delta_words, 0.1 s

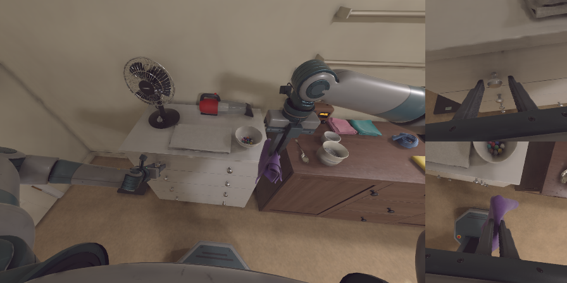R 218 402 309, -1 100 0, 100 1 -9, 12. L -324 730 458, 6 71 70, 100 0 -8, 55. Base. Head 5 48. Camera 783, 0 74 67, 100 0 0

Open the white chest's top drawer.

R right 0 tipaway 0 close 3 L away 1 tipaway 0 close 40 B500500500
